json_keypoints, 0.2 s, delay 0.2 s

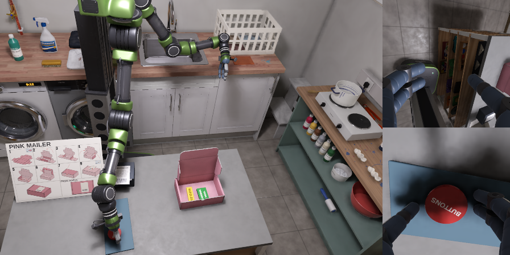R 75 -766 26, -1 0 -100, -51 86 0, 77, tips 0 -48 145, 12 46 146, -12 46 147. L 613 211 250, 2 -44 -90, 14 -89 44, 60, tips 0 40 146, 12 -38 147, -12 -38 147. Base. Camera 306 -1389 1354, 6 71 -70, 100 0 9
{"right": {"points": [75.7, -765.8, 145.8, 100.0, -807.3, 25.6, 50.1, -724.1, 26.0], "thumb": [0.0, -47.7, 145.1], "index": [11.5, 46.4, 146.5], "middle": [-11.5, 46.4, 146.5]}, "left": {"points": [610.8, 264.6, 357.4, 619.1, 175.7, 267.7, 607.5, 247.0, 232.1], "thumb": [0.0, 39.9, 145.9], "index": [11.5, -37.8, 147.1], "middle": [-11.5, -37.6, 146.5]}, "base": [0.0, 0.0, 0.000]}

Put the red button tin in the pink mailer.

{"right": {"points": [75.9, -765.8, 145.8, 93.8, -796.6, 25.7, 56.8, -734.8, 25.9], "thumb": [0.0, -34.7, 145.1], "index": [11.5, 34.4, 146.5], "middle": [-11.5, 34.4, 146.5]}, "left": {"points": [610.8, 264.7, 357.3, 619.1, 175.9, 267.6, 607.6, 246.7, 232.2], "thumb": [0.0, 39.7, 145.9], "index": [11.5, -37.4, 147.0], "middle": [-11.5, -37.9, 146.6]}, "base": [0.1, 0.1, 0.000]}
